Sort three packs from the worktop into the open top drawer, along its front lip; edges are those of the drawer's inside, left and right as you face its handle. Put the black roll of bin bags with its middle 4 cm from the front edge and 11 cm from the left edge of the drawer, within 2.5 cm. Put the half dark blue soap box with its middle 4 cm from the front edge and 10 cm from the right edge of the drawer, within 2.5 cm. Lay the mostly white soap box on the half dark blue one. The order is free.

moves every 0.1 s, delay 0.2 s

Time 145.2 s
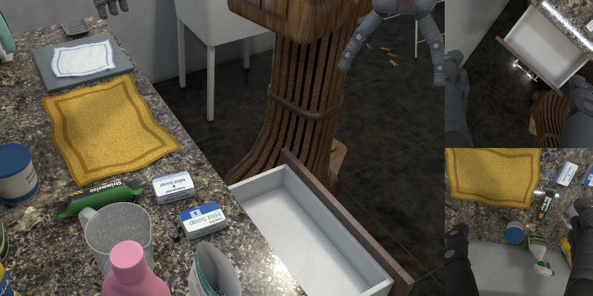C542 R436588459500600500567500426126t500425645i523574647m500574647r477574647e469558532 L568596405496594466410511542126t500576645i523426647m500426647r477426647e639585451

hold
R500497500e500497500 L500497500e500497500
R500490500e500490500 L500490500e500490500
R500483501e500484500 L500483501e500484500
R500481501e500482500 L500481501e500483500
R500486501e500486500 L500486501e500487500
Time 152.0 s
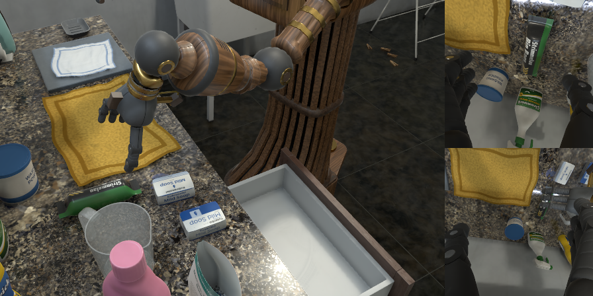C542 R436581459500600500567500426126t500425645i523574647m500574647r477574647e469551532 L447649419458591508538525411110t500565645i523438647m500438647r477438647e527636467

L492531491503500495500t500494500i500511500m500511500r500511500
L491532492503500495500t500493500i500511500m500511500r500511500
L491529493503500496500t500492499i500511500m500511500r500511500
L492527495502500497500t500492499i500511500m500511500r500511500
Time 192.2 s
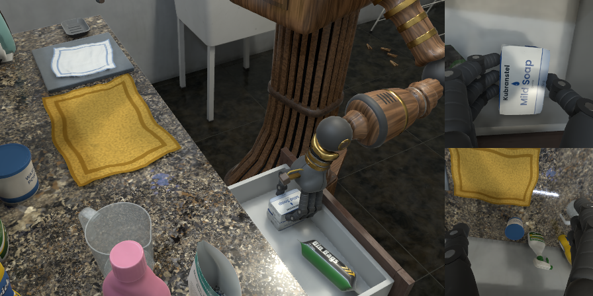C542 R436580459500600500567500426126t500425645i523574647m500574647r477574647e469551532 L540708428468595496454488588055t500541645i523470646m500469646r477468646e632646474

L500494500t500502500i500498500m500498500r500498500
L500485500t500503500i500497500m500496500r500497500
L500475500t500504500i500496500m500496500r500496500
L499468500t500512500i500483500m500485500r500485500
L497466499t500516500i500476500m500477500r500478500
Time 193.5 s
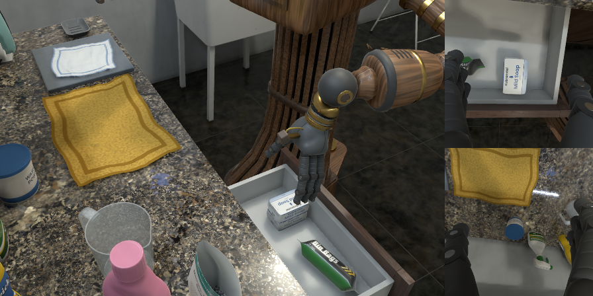C542 R436581459500600500567500426126t500425645i523574647m500574647r477574647e469551532 L535676425465593490454492588126t500574645i523426647m500427647r477427647e637617456

L496491498498500501500
hold
hold
hold
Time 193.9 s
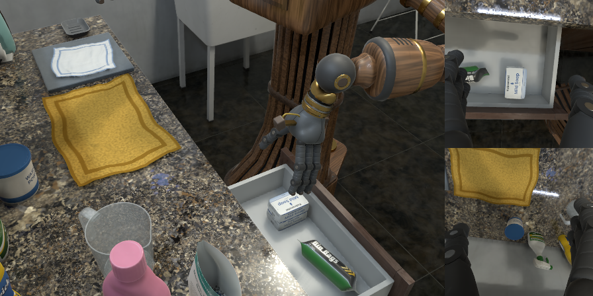C542 R436581459500600500567500426126t500425645i523574647m500574647r477574647e469551532 L532669423462591485454495589126t500576645i523426647m500426647r477426646e637614454

hold
hold
hold
hold
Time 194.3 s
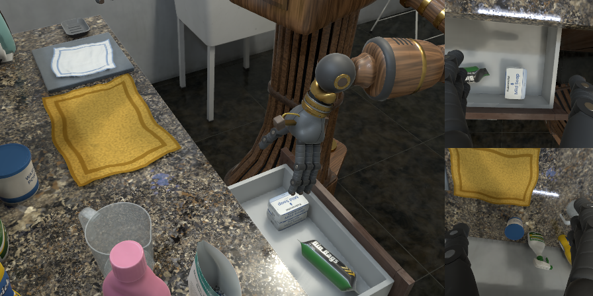C542 R436581459500600500567500426126t500425645i523574647m500574647r477574647e469551532 L532669423462591485454495588126t500576645i523426647m500426647r477426646e637614454

hold
hold
hold
hold
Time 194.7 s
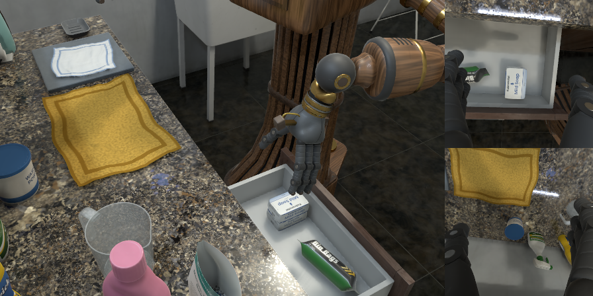C542 R436581459500600500567500426126t500425645i523574647m500574647r477574647e469551532 L532669423462591485454495588126t500576645i523426647m500426647r477426646e637614454

hold
hold
hold
hold
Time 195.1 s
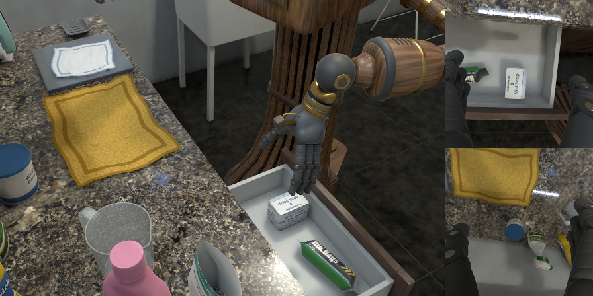C542 R436581459500600500567500426126t500425645i523574647m500574647r477574647e469551532 L532669423462591485454495588126t500576645i523426647m500426647r477426646e637615454

hold
hold
hold
hold
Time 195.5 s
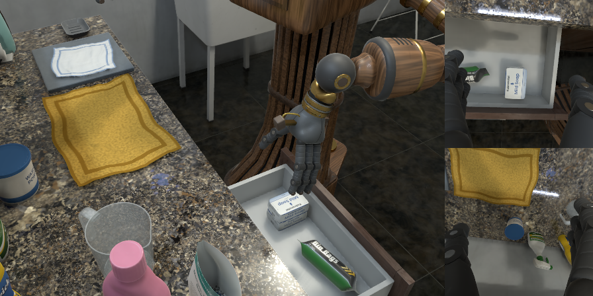C542 R436581459500600500567500426126t500425645i523574647m500574647r477574647e469551532 L532669423462591485454495588126t500576645i523426647m500426647r477426646e637614454

done
